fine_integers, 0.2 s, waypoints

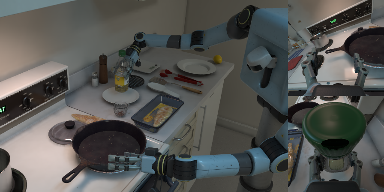R 513 -581 145, 61 50 -61, 64 -77 1, 62. L 646 72 143, 79 -58 -18, -60 -69 -40, 96. Camera 804 880 824, -25 -84 -47, -97 26 5
51338,-58116,14508,-24283,-8912,-11920,6154,64587,7235,14334,19973,-11605,19159,9602

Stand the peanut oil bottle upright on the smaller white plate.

51433,-57979,14203,-24204,-8905,-11948,5679,64664,7244,14389,20020,-11679,19124,9599
